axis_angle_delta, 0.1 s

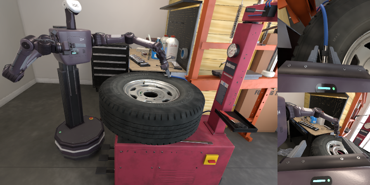R 378 -118 1205, 0 100 -7, 94 2 34, 110. L 676 587 943, 45 20 -87, 42 -91 0, 32. Camera 1366 -639 1398, -59 69 -43, 74 67 6

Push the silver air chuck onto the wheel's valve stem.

right position: -0.1 0.0 0.0; rotation: 0.61 -0.79 -0.10 0.1
left position: -3.2 -0.2 0.3; rotation: -0.46 0.86 0.22 7.0; gripper: 3.1
